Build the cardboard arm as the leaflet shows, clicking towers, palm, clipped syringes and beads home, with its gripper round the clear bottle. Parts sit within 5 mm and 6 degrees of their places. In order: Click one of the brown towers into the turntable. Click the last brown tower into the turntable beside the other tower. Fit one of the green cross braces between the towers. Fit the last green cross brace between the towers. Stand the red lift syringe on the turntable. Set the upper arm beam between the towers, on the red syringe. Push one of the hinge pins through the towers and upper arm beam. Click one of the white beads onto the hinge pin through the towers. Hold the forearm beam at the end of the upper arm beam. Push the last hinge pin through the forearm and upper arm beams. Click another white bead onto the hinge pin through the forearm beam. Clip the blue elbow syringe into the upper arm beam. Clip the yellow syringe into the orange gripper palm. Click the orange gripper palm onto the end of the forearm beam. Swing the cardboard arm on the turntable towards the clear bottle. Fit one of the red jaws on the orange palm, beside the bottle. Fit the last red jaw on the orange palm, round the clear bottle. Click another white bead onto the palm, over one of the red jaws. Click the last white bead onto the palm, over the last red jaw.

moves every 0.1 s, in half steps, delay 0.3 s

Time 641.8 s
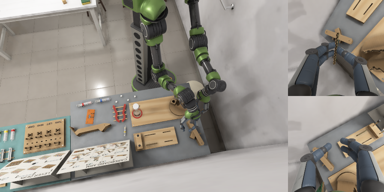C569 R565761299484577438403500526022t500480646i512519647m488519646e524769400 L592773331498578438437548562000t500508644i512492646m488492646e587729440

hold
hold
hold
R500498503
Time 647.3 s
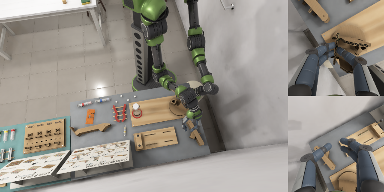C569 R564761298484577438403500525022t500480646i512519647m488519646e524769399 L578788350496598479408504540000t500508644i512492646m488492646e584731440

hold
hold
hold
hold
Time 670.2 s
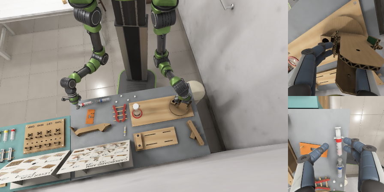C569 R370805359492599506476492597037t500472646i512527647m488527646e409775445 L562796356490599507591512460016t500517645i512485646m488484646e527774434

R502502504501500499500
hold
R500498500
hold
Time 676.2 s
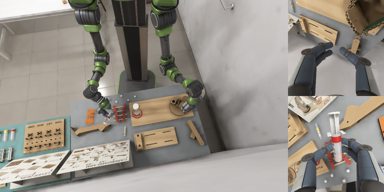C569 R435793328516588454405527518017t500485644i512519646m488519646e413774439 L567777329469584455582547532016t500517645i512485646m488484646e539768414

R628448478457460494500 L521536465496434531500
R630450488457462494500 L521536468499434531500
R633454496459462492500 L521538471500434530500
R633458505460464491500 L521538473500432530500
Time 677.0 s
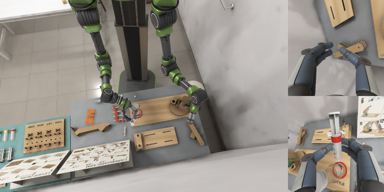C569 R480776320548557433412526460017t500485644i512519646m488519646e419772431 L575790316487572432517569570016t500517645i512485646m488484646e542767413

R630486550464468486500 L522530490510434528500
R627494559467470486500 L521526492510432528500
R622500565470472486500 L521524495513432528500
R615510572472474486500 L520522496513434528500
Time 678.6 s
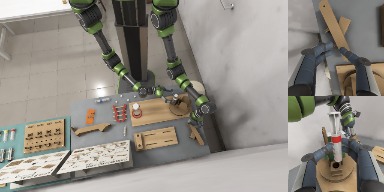C569 R550790361587500452452500413017t500485644i512519646m488519646e434771433 L589804314518595475402520503016t500517645i512485646m488484646e552758400

L504490517524442530500
L502492513515460522500
L500494508508478512500
hold
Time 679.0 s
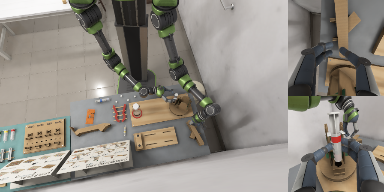C569 R551791362588500452452500412017t500485644i512519646m488519646e434771433 L590803316507600494405505468016t500517645i512485646m488484646e556754397

hold
hold
hold
hold
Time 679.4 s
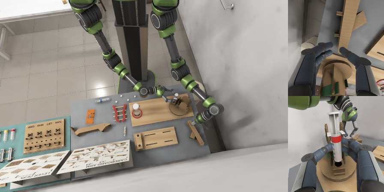C569 R551791362588500452452500412017t500485644i512519646m488519646e434771433 L590803317499600500410499455016t500517645i512485646m488484646e557753397

hold
L496496502
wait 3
L497498503
hold
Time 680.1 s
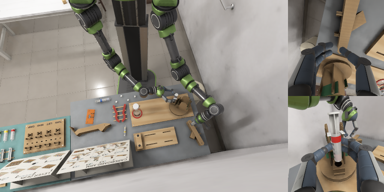C569 R551791362588500452452500412017t500485644i512519646m488519646e434771433 L590803317499600500410499456016t500517645i512485646m488484646e557753397

Ri500474487m500474487
hold
hold
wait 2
R497512503
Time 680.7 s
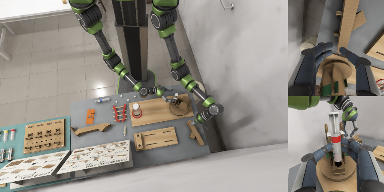C569 R551791362588500452452500412017t500484645i512518646m488518646e434771433 L589803317499600500410499456016t500517645i512485646m488484646e557754397

R499524504
R499524504
hold
hold
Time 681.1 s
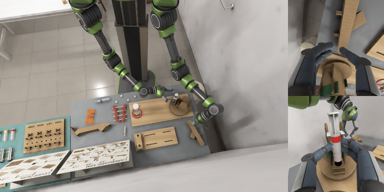C569 R551793362588500452452500412017t500484645i512518646m488518645e434770433 L589803317499600500410499456016t500517645i512485646m488484646e557754397

hold
hold
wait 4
R496498502
hold
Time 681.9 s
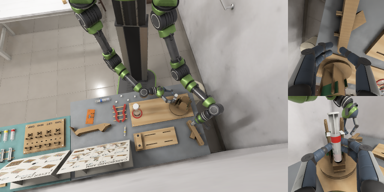C569 R551795362588500452452500412017t500484645i512518646m488518645e434770432 L589803317499600500410499456016t500517645i512485646m488484646e557754397

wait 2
R499502501
R499506501
R497508500
R497508500
R499506501
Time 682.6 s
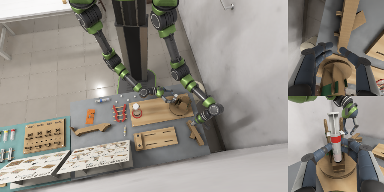C569 R551795362588500452452500412017t500484645i512518646m488518645e434770432 L589803317499600500410499456016t500517645i512485646m488484646e557754397

hold
hold
hold
R499510501
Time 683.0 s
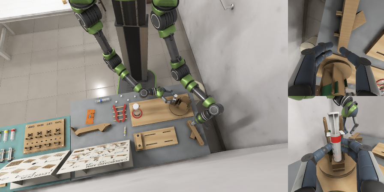C569 R551797362588500452452500412017t500484645i512518646m488518645e435770432 L589803317499600500410499456016t500517645i512485646m488484646e557754397

R497524503
R497530503
R497528500
R496518496500492500500
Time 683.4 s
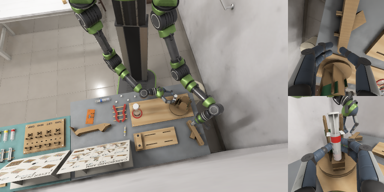C569 R551798362588500452452500412017t500484645i512518646m488518645e435770431 L589803317499600500410499456016t500517645i512485646m488484646e557754397

R493508493500486500500
hold
R494498497499492501500i500475489m500476489
hold
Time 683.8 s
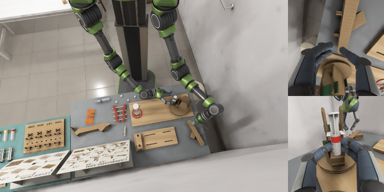C569 R550802362589500455455500411017t500483645i512518646m488518645e437768428 L589803317499600500410499456016t500517645i512485646m488484646e557754397

hold
R497498503500500500500
hold
hold
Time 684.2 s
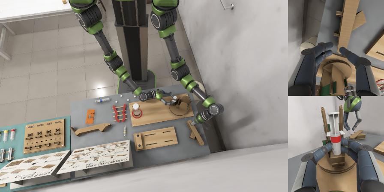C569 R550802361591500458458500409017t500483645i512518646m488518645e438768427 L589803317499600500410499456016t500517645i512485646m488484646e557754397

Rt500520491i500481492m500482492 L478496491500504500500t500505500i500494500m500495500
Rt500507498i500493498m500493498 L459496482500506500500t500513500i500486500m500487500
Rt500499500i500501500m500501500 L462496482t500516500i500483500m500484500
R494498503t500498500i500502500m500502500
R482498508t500497500i500503500m500503500 L491498498t500506500
R467500516t500497500i500504500m500504500 Li500498500
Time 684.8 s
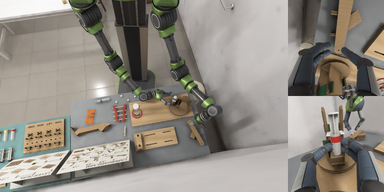C569 R550802361591500458458500409020t500482646i512519646m488519646e438768427 L585803315499600500409499458037t500528645i512473646m488474647e555753396

R449500527t500488500i500511501m500511501 L497498503
R441498530m500509501
R452498524
Ri500503500m500503500
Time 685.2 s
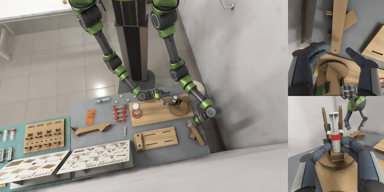C569 R546803363591501458458500409030t500476646i512524646m488524646e434770430 L584803314499600500409499458049t500534645i512467646m488467646e555753395

hold
R499498501
hold
hold
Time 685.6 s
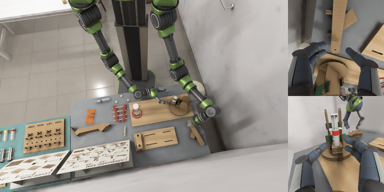C569 R540802366591500458458500409045t500468646i512531647m488530647e429772435 L584803315499600500409499458049t500534645i512467646m488467646e555753395

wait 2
L497528503500500497500
L497554503
L496562502
L499548501
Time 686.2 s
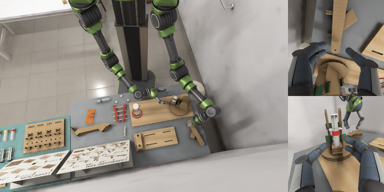C569 R540802366591500458458500409046t500468646i512531647m488531647e429772435 L584803314499600500409499458049t500534645i512467646m488467646e555754396

L499528501
L497512503
hold
hold
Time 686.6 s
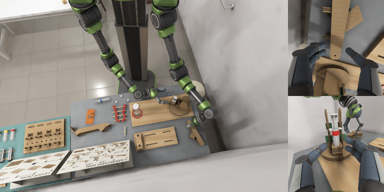C569 R540802366591500458458500409046t500468646i512531647m488531647e429772435 L584813314500600500409500458049t500534645i512467646m488467646e555754396

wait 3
Lt500495500i500505500m500505500
hold
Li500505500m500505500
Lt500496500i500505500m500505500
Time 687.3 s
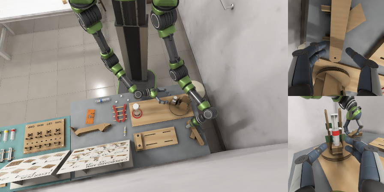C569 R540802366591500458458500409046t500468646i512531647m488531647e429772435 L584814314500600500409500458049t500534645i512467646m488467646e555754396

Lt500496500i500505500m500505500
Lt500496500i500505500m500505500
Lt500496500i500505500m500505500
Lt500496500i500505500m500505500
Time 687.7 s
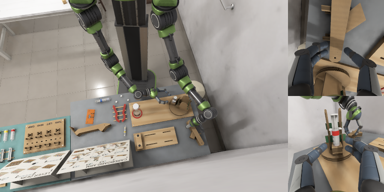C569 R540802366591500458458500409046t500468646i512531647m488531647e429772435 L584814315500600500409500458039t500529645i512473646m488473646e555754396

Lt500499500i500505500m500505500
Lt500495499i500504499m500504499
Lt500482493i500512495m500512495
Lt500471487i500520492m500520492
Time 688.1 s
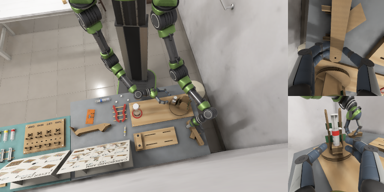C569 R540802366591500458458500409046t500468646i512531647m488531647e429772435 L584814315500600500409500458029t500525646i512479647m488479647e555754396

Lt500470485i500523490m500523490
Lt500471486m500524490
Lt500472487i500524490
hold
hold
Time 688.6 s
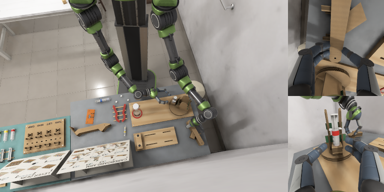C569 R540802366591500458458500409046t500468646i512531647m488531647e429772435 L584814314500600500409500458025t500522644i512479646m488479646e555754396

R463496502482500514500 L497470500
R431492505465498530500 L487446499500502500500
R417488514452496541500 L450440490500506500500
R426484525448494545500 L404454481500512500500
R439484534448492548500 L373468474500516500500
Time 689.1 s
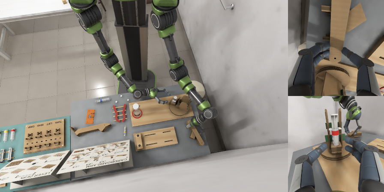C569 R537802366591502458459493409046t500468646i512531647m488531647e428772436 L584812314500600500409500458025t500522644i512479646m488479646e555754396

R447488538449494551500 L360472470499516499500
R442494540452496553500 L357472470497516497500
R434500543453498555500 L357470473496516496500
R416508545455502556500 L356468477494518497500
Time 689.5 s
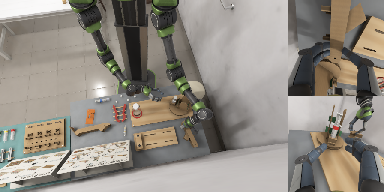C569 R524800371590516460471453417046t500468646i512531647m488531647e417775448 L565803310501600500406501465025t500522644i512479646m488479646e547756395

R400514544457504556500 L353466480491518498500
R383520542462508557500 L353464486490516496500
R373524541465510557500 L354466491490516496500
R367528542470512554500 L354466500490514496500
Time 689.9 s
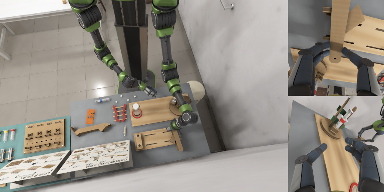C569 R513801377584530455489428431046t500468646i512531647m488531647e411775456 L544799305503600498404502474025t500522644i512479646m488479646e539758394

R366530543474512552500 L354466506490514496500
R366532546480512552500 L355468514489514498500
R368534547481510550500 L357470521490514499500
R371536550485510549500 L361472531490514499500
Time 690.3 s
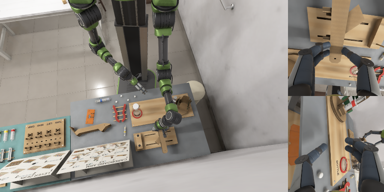C569 R488807384567546441514415449046t500468646i512531647m488531647e396772472 L516793304505599491401504483025t500522644i512479646m488479646e526760395

R375536551488506549500 L364474536490514499500
R377540555491504549500 L369476546492512500500
R377546558491500551500 L371480553493512499500
R380552561491498551500 L375482560494512500500
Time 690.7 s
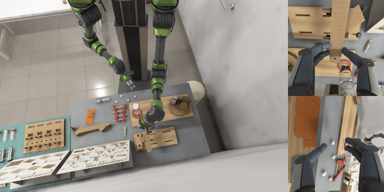C569 R466813392548557433536418456046t500468646i512531647m488531647e384766483 L492788307506599484400504491025t500522644i512479646m488479646e517762398

R383556564493492553500 L379486565494510500500
R386562564494488554500 L380492572496510502500
R390570562496482555500 L379494579497510503500
R395580559496476555500 L381498586499510504500
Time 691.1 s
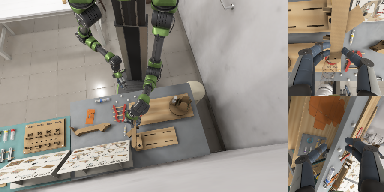C569 R445821402531565431559430460046t500468646i512531647m488531647e372758487 L470785317505598480400505498025t500522644i512479646m488479646e510764404

R401588553497468557500 L384504589500508506500
R409592541494462557500 L387510592
R419588529493460553500 L387516592503504506500
R447562517493470537500 L388520590505504507500
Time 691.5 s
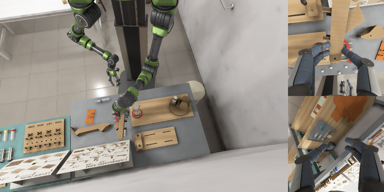C569 R426835412518571432583452472046t500468646i512531647m488531647e360753480 L450785330503598479400503503025t500522644i512479646m488479646e504766410

R473532508 L385524588506504508500
L384530581509502508500t500473488
L389534575510500509500
L420524552
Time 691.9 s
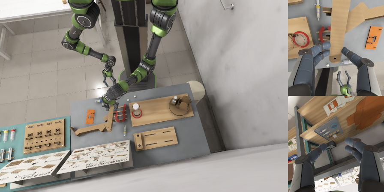C569 R415847415514572432596473490046t500468646i512531647m488531647e354753463 L430788345499598481400500505025t500522644i512479646m488479646e499767416

hold
hold
L500500503
hold
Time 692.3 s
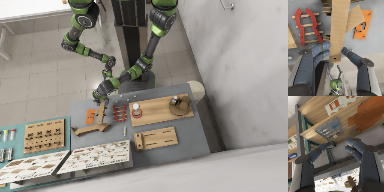C569 R414847416513573433596473491046t500468646i512531647m488531647e354753463 L414793355496599485400497505025t500522644i512479646m488479646e494766418

hold
hold
hold
R504500501 L504498501
hold
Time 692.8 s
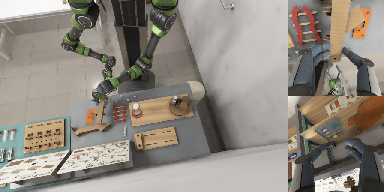C569 R415847416513573433596473490046t500468646i512531647m488531647e354753463 L414793355495599485400496505025t500522644i512479646m488479646e494766418

hold
hold
hold
B500498501
B502491504
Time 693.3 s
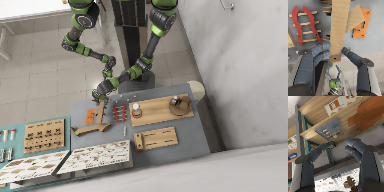C569 R415847415513573433596473490046t500468646i512531647m488531647e354754463 L414793355495599485400496505025t500522644i512479646m488479646e494766418

L501500501 B504481508
B506472512
B508463516
B510456519
B511450521
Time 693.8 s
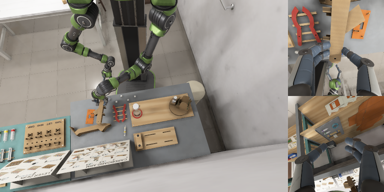C569 R411847414514573433596474492046t500468646i512531647m488531647e347754459 L412793353495599485400496504025t500522644i512479646m488479646e488766418

B512446523
B513443525
B513442526
L501498501 B513442525
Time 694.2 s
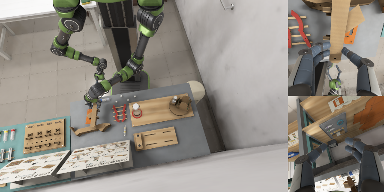C569 R393847407518573434596474498046t500468646i512531647m488531647e326754448 L397793346496599485400496498025t500522644i512479646m488479646e469766416

R501498501 Lt500474489i500525489m500525489 B513444524
B512448523
B510453521
B508460518
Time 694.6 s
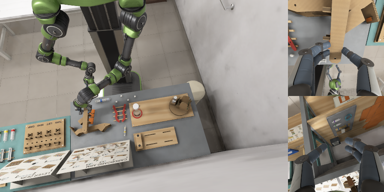C569 R372847397524573436596473505046t500468646i512531647m488531647e303754432 L381793336498599485401496490025t500522644i512479646m488479646e448766411

B507468514
B505477510
B503486506
hold
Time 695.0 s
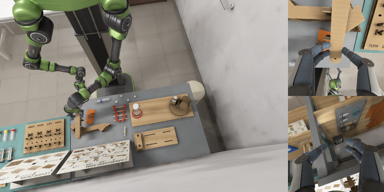C569 R357847387528573437596473511046t500468646i512531647m488531647e287754419 L369793328499599485401496484025t500522644i512479646m488480646e433766407

hold
L492504539503500500500 B500500500
L478510572506502500500
L465514598508502500500
